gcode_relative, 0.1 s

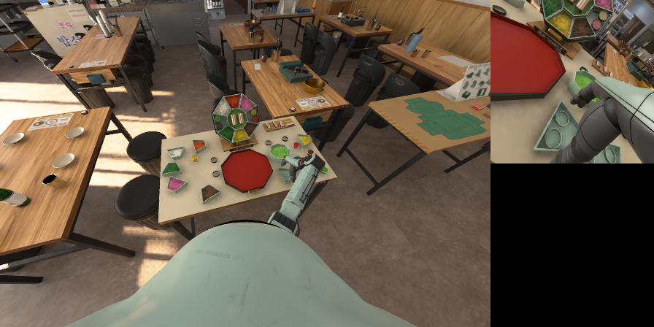R 662 -251 854, 0 0 -100, 95 30 0, 112, tips 20 -10 148, 30 118 151, 8 123 150, -13 49 80. Base. Head 1 53. Camera 104 1 1679, 60 1 -80, 1 -100 0

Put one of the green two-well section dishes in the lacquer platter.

G91 G1 X-0.1 Y-0.3 Z-7.6 A0.0 B0.0 C0.0 S108.6
M100 (thumb) 0.0 4.1 0.5
M100 (index) 0.7 -2.4 0.7
M100 (middle) 0.0 -3.0 -0.3
